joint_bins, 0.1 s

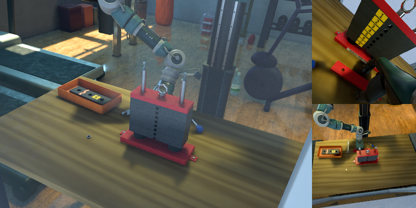R joints 53 38 -123 110 -5 -70 117, 353 -89 828, 0 0 -100, 100 0 0, 58, tips 15 10 125, 24 82 126, 6 83 126, -10 40 66, -21 39 59. Torso joints 885. Base. Camera 1184 241 1395, -80 -35 -49, -44 90 7

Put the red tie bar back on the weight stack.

127 127 128 126 127 129 129 138 128 128 128 128 128 128 128 126 128 128 128 128 128 128 128 128 128 128 128
